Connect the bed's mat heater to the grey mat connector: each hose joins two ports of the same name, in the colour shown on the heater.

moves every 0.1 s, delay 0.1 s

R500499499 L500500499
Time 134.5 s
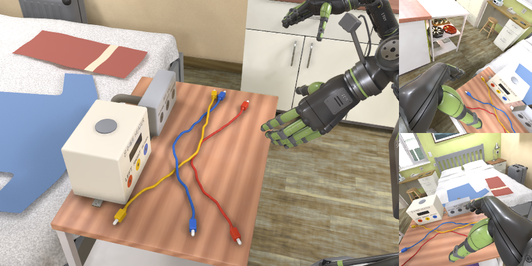C541 R580653538445562445425491565096t515488623i521606624m504606625r487607622l472604602e669685568 L544632416455565560563476574096t515512623i521394624m504394625r487393622l472396602e604613335

Lm500502500
Li498500500m500519499r500511501l500502501
Li496500500m500544485r500542494l502524507
Li495500500m502556462r502564467l506554496
Lm502542456r503552448l507562468
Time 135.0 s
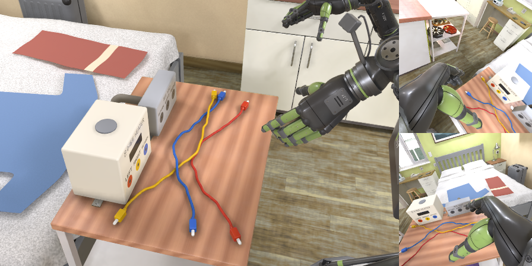C541 R580653538445562445425491565096t515488623i521606624m504606625r487607622l472604602e669685568 L544632416455566560563476574086t515512623i518395624m504426618r487421620l473410608e604613335

Li498500500m502519468r502523454l504539454
Lr501504475l502512462
Lm500501493
Lm500500495r500500498
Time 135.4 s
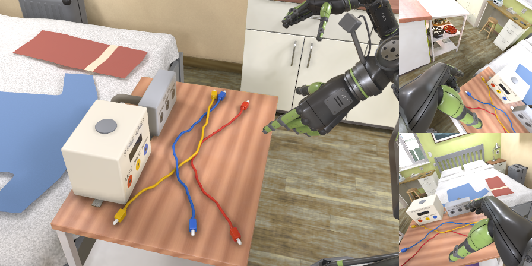C541 R580653538445562445425491565096t515488623i521606624m504606625r487607622l472604602e669685568 L544632416455566560563476574071t515512623i516395624m506457579r490460568l478461563e604613335

Rm500498500 Lr500500498l500500498
Ri498500500m500481499r500489501l500498501
Ri496500500m500456485r500458494l502476507 Lr500500499
Ri495500500m502444462r502436467l506446496
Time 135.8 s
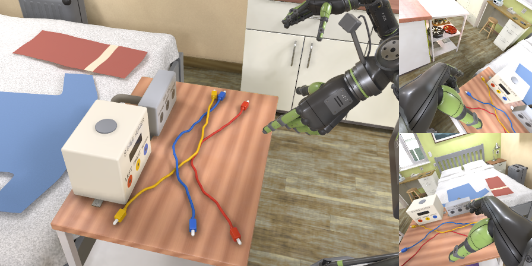C541 R580653538445562445425491565096t515488623i520606624m504595625r487600622l472603603e669685568 L544632416455566560563476574072t515512623i516395624m506456574r490460566l478461560e604613335

Rm502458456r503448447l507438468
Ri498500500m502481468r502475456l504461454
Rl502488462
Rm500499493
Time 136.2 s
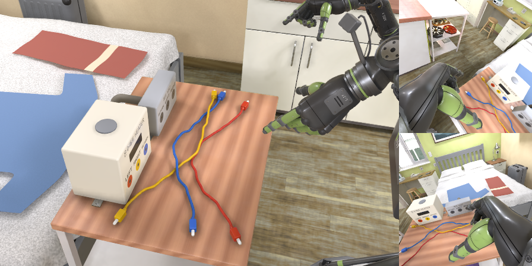C541 R580653538445562445425491565071t515488623i516605624m506544579r490539571l478538565e669685568 L544632416455566560563476574072t515512623i516395624m506456574r490460566l478461560e604613335

Rm500500495r500501495l501501494
Rr500500498l500500498 B503497500
Rr500500498 B512489502
Rr500500498 B524479504
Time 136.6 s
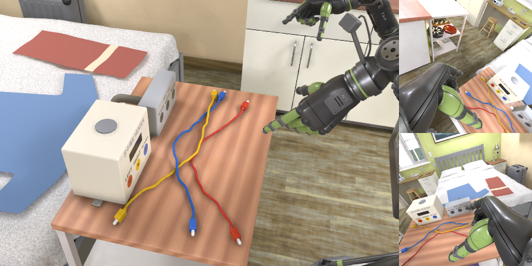C541 R580653538444562445425491565072t515488623i516605624m506544574r490539568l479539560e669685568 L544632416454565561563476574072t515512623i516395624m506456574r490460566l478461560e604613336

Rr500500498 L495500506 B534470505
Rr500501499 B541464505
Rr500501499 B543462505
B540465506
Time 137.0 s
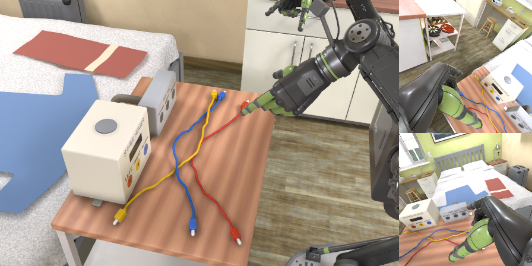C541 R566654555445562444424491564072t515488623i516605624m506544574r490540567l478539560e658685584 L532633432454566560562476575072t515512623i516394624m506456574r490460566l478461560e596612351

B533470505
B524479504
B513489502
hold
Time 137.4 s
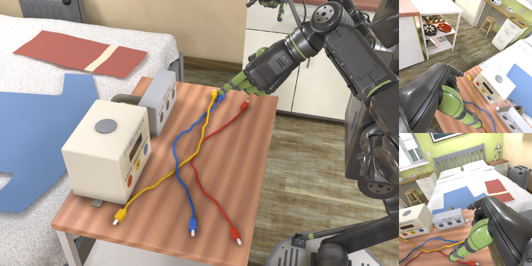C541 R555654569446562443423491563072t515488623i516605624m506544574r490540566l478539560e645685601 L523633446453566559561476576072t515512623i516394624m506456574r490460566l478461560e587613366

hold
hold
hold
hold
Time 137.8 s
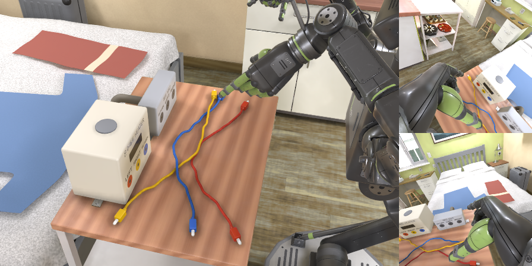C541 R556653567446563444423490563072t515488623i516605624m506544574r490540566l478539560e644685601 L524632444453565559561476575072t515512623i516394624m506456574r490460566l478461560e586613366

hold
hold
hold
hold
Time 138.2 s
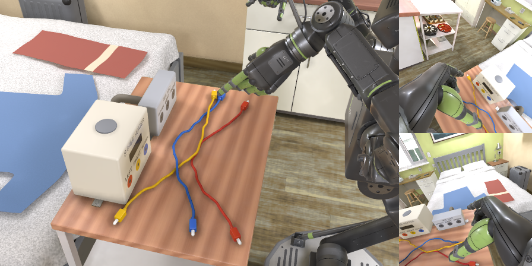C541 R555653569446562443423491563072t515488623i516605624m506544574r490540566l478539560e644685601 L523632446453566559561476576072t515512623i516394624m506456574r490460566l478461560e586613367

hold
L500501500501501499500
L501503500502502497500e502502497
L502506500504503495500
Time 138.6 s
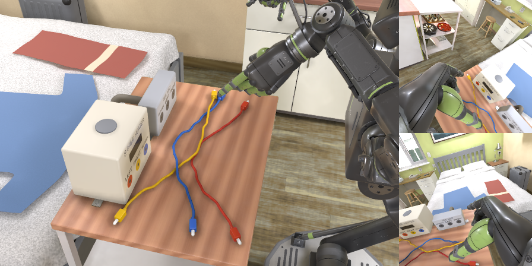C541 R556653569446562443423491563072t515488623i516605624m506544574r490540566l478539560e644685601 L524633446454566560561474575072t515512623i516394624m506456574r490460566l478461560e586613367

L504506501506504494500e504505493
L505508501508506492500e507506492
L507508503511507491500e507508489
L508507504514508490500e506510488
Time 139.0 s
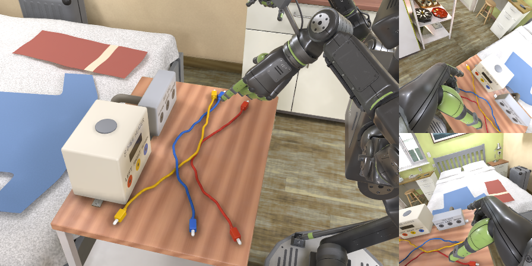C541 R556653569446562443423491563072t515488623i516605624m506544574r490540566l478539560e644685601 L526636447466563569563461567072t515512623i516394624m506456574r490460566l478461560e588615364

L509505505516509490500e507512487
L510502507519509489500e507514486
L510497508522510489500e506516485
L509491508526510490500e506519484
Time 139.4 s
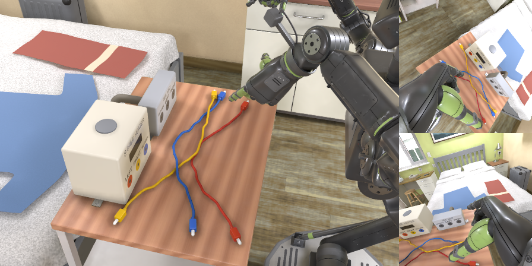C541 R556653568446562443423491563072t515488623i516605624m506544574r490540566l478539560e644685601 L531637451485547587562436545072t515512623i516394624m506456574r490460566l478461560e591620358

L508485506530509490500e506521484
L505478503533507491500e505523484
L501471499535505492500e504525484
L495466493538503492500e502527485
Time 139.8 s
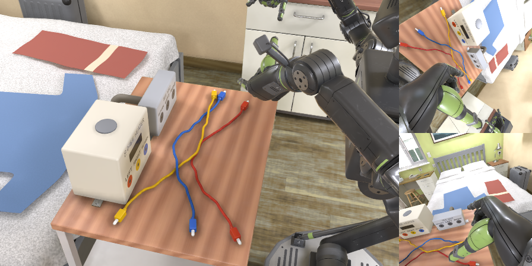C541 R556653568446562443423491563072t515488623i516605624m506544574r490540566l478539560e644685601 L535628454500503600554416503072t515512623i516394624m506456574r490460566l478461560e593629351

L487464485540500491500e500529486
L479465476541496490500e499531487
L471469467540493489500e496532489
L463477461539490487500e494533490
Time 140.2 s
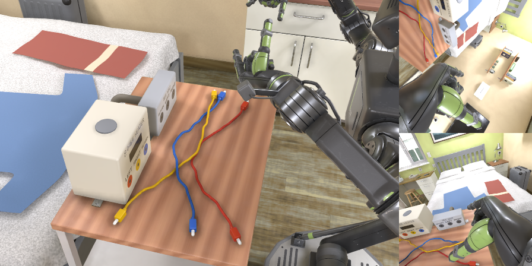C541 R556653568446562443423491563072t515488623i516605624m506544574r490540566l478539560e644685601 L528611446493447585543422455072t515512623i516394624m506456574r490460566l478461560e594641345

L455490457537487483500e492533492
L449506456534486479500e490532494
L446522458530485475500e488530497
L446540466525485471500
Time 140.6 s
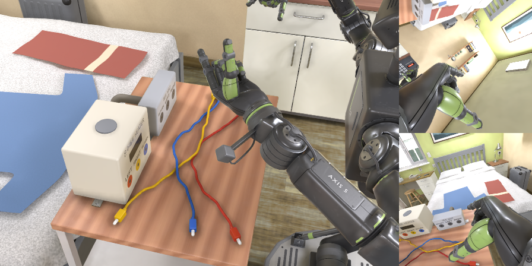C541 R556653568446562443423491563072t515488623i516605624m506544574r490540566l478539560e644685601 L506608426461419544536443426072t515512623i516394624m506456574r490460566l478461560e590655342

L450556477520487468500e482530500
L456569489515490465500
L464580502510494462500e478527505
L475583511507497461500e479522506
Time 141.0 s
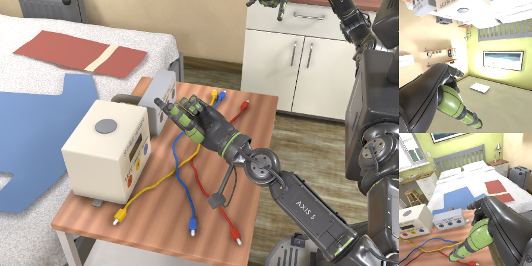C541 R556653568446562443423491563072t515488623i516605624m506544574r490540566l478539560e644685601 L484635417420442514523448418072t515512623i516394624m506456574r490460566l478461560e583667342

L485577515505500462500e481516507
L493569513505501462500e483512507
L499558508506500463500e484507507
L503546503507500465500e486505507
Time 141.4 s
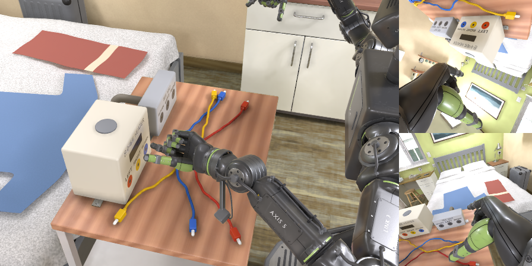C541 R555653568446562443423491563072t515488623i516605624m506544574r490540566l478539560e644686601 L478670423401493511494449414072t515512623i516394624m506456574r490460566l478461560e575675346

L506536500508499466500e489502505
L509529500509499468500e490500505
L512521501508500471500e490498505
L514516502507501473500e492500504
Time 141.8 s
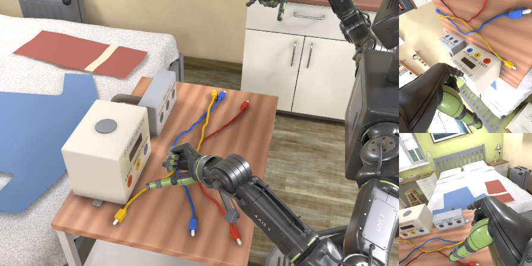C541 R555653568446562443423491563072t515488623i516605624m506544574r490540566l478539560e644685601 L481687423409539512474467409072t515512623i516394624m506456574r490460566l478461560e570676348

L515510503507501476500e491500505
L516506504507502479500e493499504
L515503504505503482500e494498503
L514501503504503485500e496498502
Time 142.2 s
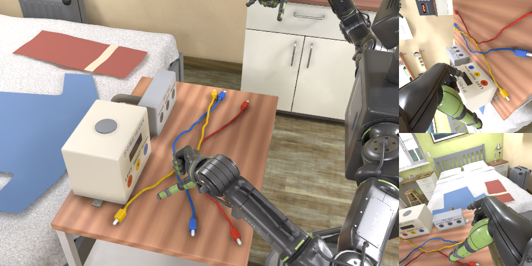C541 R555653568446562443423491563072t515488623i516605624m506544574r490540566l478539560e644685601 L488692425428567519463487408072t515512623i516394624m506456574r490460566l478461560e567676350

L512499503504502487500e496498502
L510498502503502490500
L508498502502502493500
L505499501502501495500
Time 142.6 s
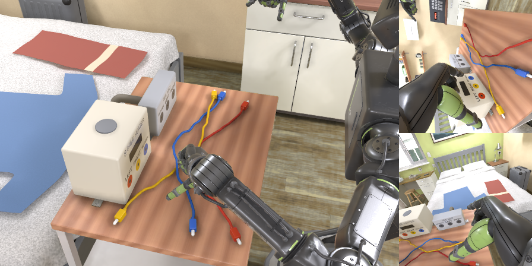C541 R555653568446562443423491563072t515488623i516605624m506544574r490540566l478539560e644685601 L494693426442577525458498409072t515512623i516394624m506456574r490460566l478461560e565675351

hold
L501499500
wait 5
L501498500
hold
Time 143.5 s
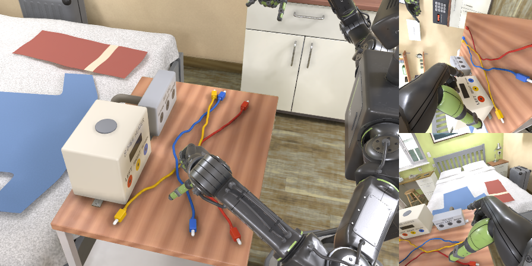C541 R555653568446562443423491563072t515488623i516605624m506544574r490540566l478539560e644685601 L495693427444579526458500409072t515512623i516394624m506456574r490460566l478461560e565675351

hold
hold
hold
Re506496500
Re510493500
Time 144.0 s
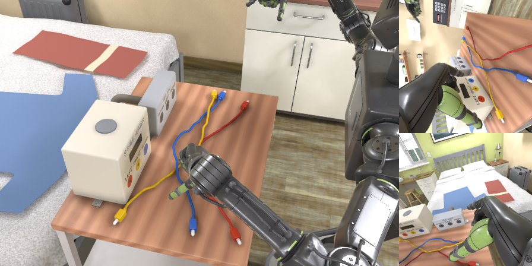C541 R555653568446562443423491563072t515488623i516605624m506544574r490540566l478539560e644685601 L495692427444579526458500409072t515512623i516394624m506456574r490460566l478461560e565675351

Rt500503501i500497501 Lt500497501i500503501
R498500499496500500500t500512501i499489501 L499500500t500495501i500504501
R493501499491500499500 L497501500i500504501
R489501498486499498500t500513500i500487500 L495501501t500494501i500507501
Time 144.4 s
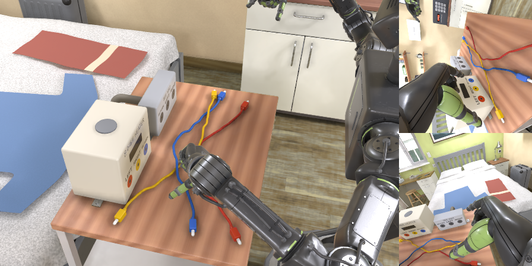C541 R555654568446560441423494563061t515495625i515598625m506544574r490540566l478539560e647684601 L494692427444579526458500409066t515509624i516398625m506456574r490460566l478461560e565675351

R486501497483499497500t500511500i500488500 L494501501t500494500i500507500
R483502497478500497500t500513500i500487500 L494502501t500494500
R481502497474501496500t500514500i500487500 L493502502t500496500i500505500
R480503498472502495500t500512500i500488500 L492502502t499495500i499506500
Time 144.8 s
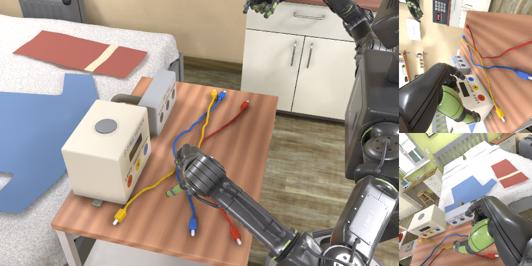C541 R548654566449543425423515562038t515510624i515583625m506544574r490540566l478539560e647682602 L492694427444579526458500409055t515501624i516406625m506456574r490460566l478461560e563675352

R480504499471503495500t500509500i500495500 L492502502t499495500i499507500
R480506500470503494500t500502500i500495500e502490501 L492503502t500495500i500506500
R480506500470503494500t500502500e500489501 L490503502t500495500i500506500
R481506501470504494500t500500499i500498500 L489503502t500495500i500506500
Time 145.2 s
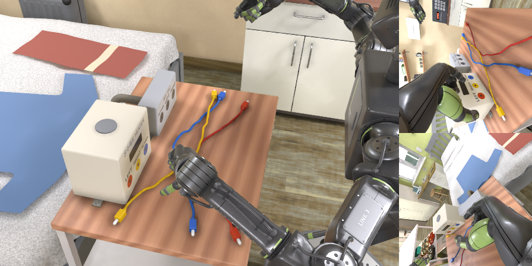C541 R539655566448512415428547550025t515519624i515574625m506543574r490540566l478539560e647678602 L487695428444579526458500409046t515496624i515413625m506456574r490460566l478461560e560677354

R482506501470504494500t501512498i501488498m500500498r500500498l501500498 L489503503t500495500i500505500
R483508501470504494500t500502500i500498500m501500500r501500500l501500500 L488504503t500496500i500505500
R484508501470504494500t500511499i501489498m500500499r500500499l500500499 L487504503t500496500i500505500
R486508500470504494500t499496501i499506501m500500501r500500501l500500501 L487505503t500496500i500505500
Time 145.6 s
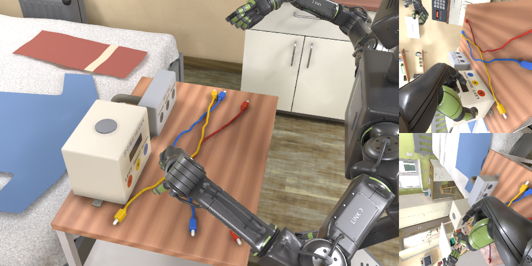C541 R530657567443478421435571527015t516525624i516567625m506543573r490540565l479539559e644681602 L482697430444579526458500409037t515491624i515420625m506456574r490460566l478461560e556678358

R487507500470504494500 L487505503t500496500i500505500
R487507500470504494500m500500501 L487505503t500496500i500505500
R487508500471504493500 L486505503t500496500i500505500
R488507500471505493500 L486506504t501496500i500505500
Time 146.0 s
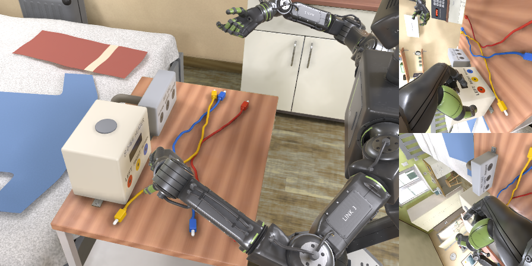C541 R523660567435452441443582495020t515522624i515572625m506543574r490540566l479539560e640689601 L476700432444579526458500409030t515486624i515426625m506457574r490460566l478461560e552680362

R489506500470505494500 L486506504t501496500i500505500
R490507500470505494500 L487506503t500495500i500505500
R491507500470505494500 L487506503t500495500i500505500e491499510
R492507500470505493500 L487506503t500495500i500505500
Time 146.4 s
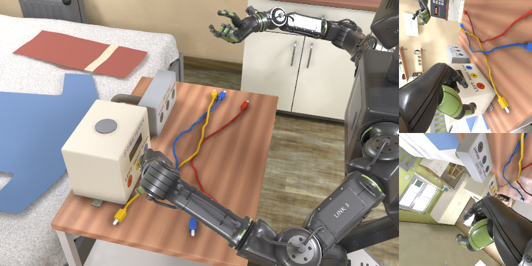C541 R517663569426438476450576458021t515522624i515572625m506543574r490540566l479539560e638693600 L468703434445579526458500409021t515480624i515432625m506457574r490460566l478461560e547681368

R491507501471505493500 L486506503t500495500i500505500
R492506501472505493500 L487506503t500495500i500505500
R493506501472505494500 L488506503t500495500i500505500
R494507502472506493500e493475505 L488507503t500495500i500505500
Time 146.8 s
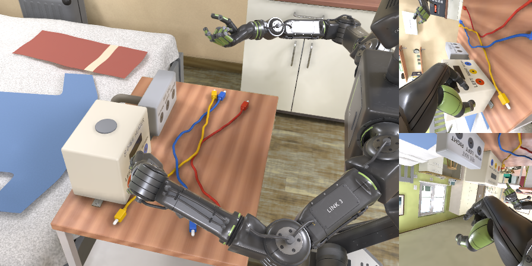C541 R513666571419441504452560436021t515522624i515572625m506543574r490540566l479539560e637688601 L463706435444579526458500409013t515475624i516437626m506457574r490460566l478461560e544681372

R494509502472507492500e491483503 L488507503t499495500i500505500
R494512503472507491500e490491501 L487508502t500495500i501505500
R494513502471507491500e488495500 L487508503t500495500i501506500
R495513502471508491500 L488509504t500495500i501506500
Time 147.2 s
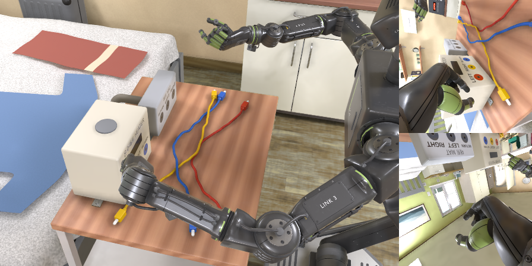C541 R510671573416459535450534420021t515522624i515572625m506543574r490540566l479539560e634681603 L457710436444579526458500409004t515469624i516443626m506457574r490460566l478461560e540682377

R496513502472509491500 L489509503t500495500i500506500
R497515502472510491500 L489508502t500495500
R497517502472510491500 L489508502t500495500
R498519502473511491500 L490509503t500495500
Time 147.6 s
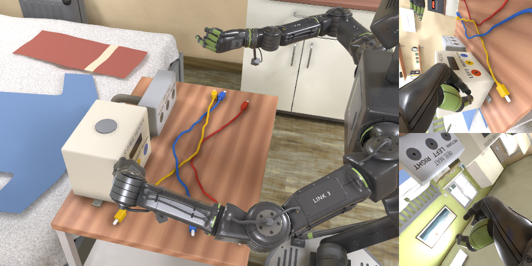C541 R508679575419490558441506419021t515522624i515572625m506543574r490540566l479539560e629681602 L452714438444579526457500409000t515464625i517450625m506457574r490460566l478461560e537683384

R499520502473512491500 L492510502t500494499
R500523501474513490500 L493509502t500497499i500501500
R500526501475514489500 L494509501t500495498i500504499m500500499r500500499l501500498
R501529500475515489500 L495508501i501505498m500500497r500500497l501500497
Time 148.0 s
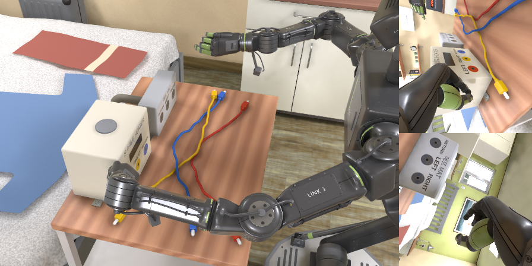C541 R508691577433527569427486434021t515522624i515572625m506543574r490540566l479539560e622683601 L448719439444579526458500409000t515461625i517449625m506457574r490460566l478461560e534683390

R503532499476516489500 L496508501
R505535498478518488500 L497508501i500503499m500500497r500500497l500500498
R506538498479519487500e478509491 L498508501i500501500r500499499l500499499
R508538497481520487500 L499507501t500495499
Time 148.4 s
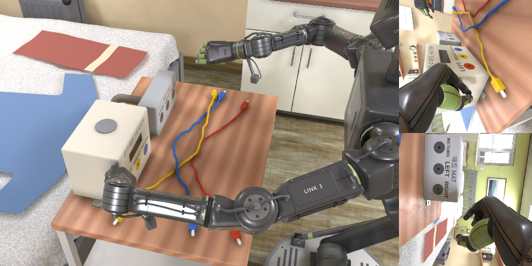C541 R510707576458561567410482461021t515522624i515572625m506543574r490540566l479539560e614688599 L445723439444579526458500409000t515463625i517452625m506456571r490460563l479461557e532683395

R510537497484521488500 L500506500
R511534497488520489500 L500505499t501495499i501503499r500499499
R511528498491517491500 L501504500t501495498m500500499l500500499
R511522499494514493500 L501503501r500500498
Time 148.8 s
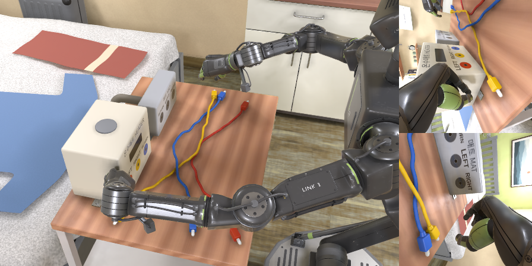C541 R515724575490580559401493493021t515522624i515572625m506543574r490540566l479539560e606693594 L445726440444579526458500409000t515461625i517450625m506456570r490459562l479460556e532684397

R510516499496512494500 L502503500m500500498r500500499
R507509499498508496500 L502501500t500496499
R503503499
hold
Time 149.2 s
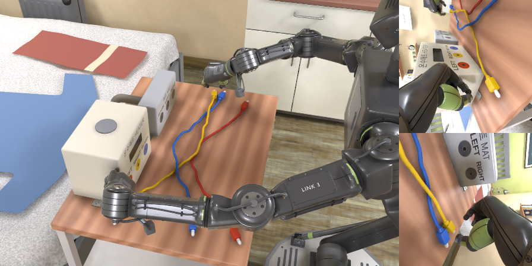C541 R518730575504583555400500508021t515522624i515572625m506543574r490540566l479539560e603696592 L444727440444579526458500409000t515461624i517450625m506456568r490459561l478460555e532685398

R500499500500500500500 Lt500496499
Li500503499
R501498500
hold
Lt501497499
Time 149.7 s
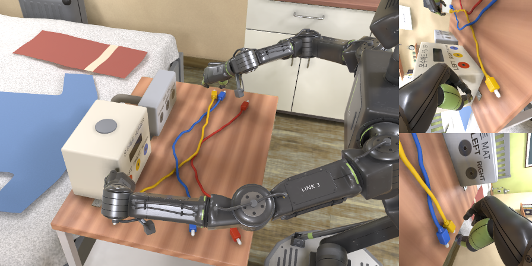C541 R518730575504583555400500508021t515522624i515572625m506543574r490540566l479539560e602696591 L444727440444579526458500409000t515461624i517449625m506456568r490459561l478460555e532685398

L503498500
hold
L502499500
hold
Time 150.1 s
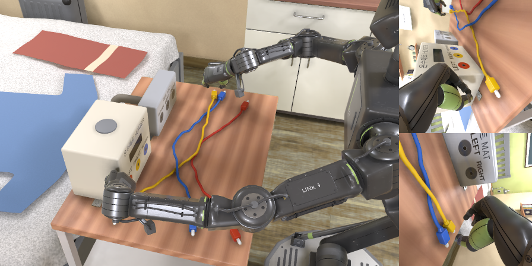C541 R518730575504583555400500508021t515522624i515572625m506543574r490540566l479539560e602696591 L445727440444579526458500409000t515461624i517449625m506456568r490459561l478460555e532685397

hold
R505499502 L500502498500496500500
R511500504 L499507495500491500500
R515500505 L499513495499488500500
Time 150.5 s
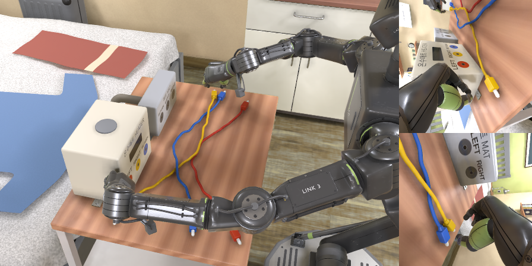C541 R520730575504583555400500508021t515522624i515572625m506543574r490540566l479539560e603696592 L444728439443579524461500408000t515461624i517449625m506456568r490459561l478460555e532685397

R517501505 L500516498500486500500
R517504506 L501516500500488500500
R516508507 L502514500500491500500i501503499e505507491
R512512505500499500500 L501514500e502504498
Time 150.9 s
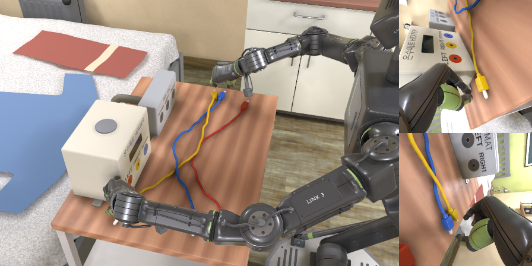C541 R526732578504583555400500508021t515522624i515572625m506543574r490540566l479539560e609695595 L444735438440579513479500402000t515461624i517449625m506456568r490459561l478460555e536691390

R508515503 L501514500
R504514501 L501512500
R502512500e501501500 L502508500
R501509500 L505504499
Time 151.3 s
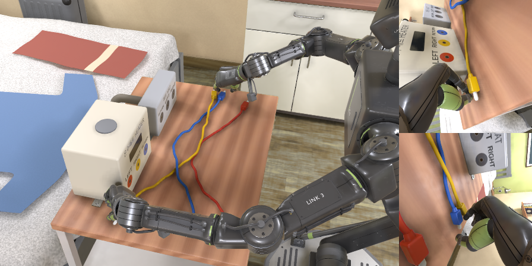C541 R529738579504583555400500507021t515522624i515572625m506543574r490540566l479539560e614697596 L444741438440579512481500402000t515461624i518450625m506456568r490459561l478460555e537693390

R501506500 L510503496t501491497i501509497
R504504499 L515503495t503477490i504522489r500500499
R508502499 L517503493t505465481i507534479m500499498r500499498l500499498
R510499499 L519503492t505465481i507534478m500500497r500500497
